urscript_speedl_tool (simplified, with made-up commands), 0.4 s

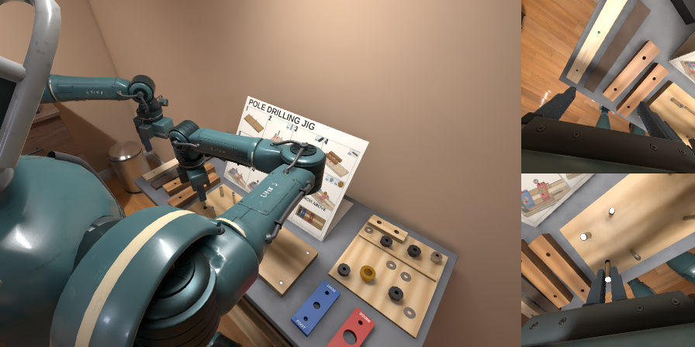R -189 535 516, 1 100 0, 44 0 -90, 10. L -328 475 658, -1 100 0, 93 1 -37, 110. Base. Camera 618, -2 66 75, 100 2 0

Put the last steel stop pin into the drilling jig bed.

right: speedl(in_tool([0.000, 0.000, 0.023, 0.01, -0.02, 0.00]), a=5)
right: rq_move(255)
left: speedl(in_tool([0.000, 0.000, 0.000, 0.00, 0.00, 0.00]), a=5)
left: rq_move(0)
set_base([0.000, 0.000, 0.000])
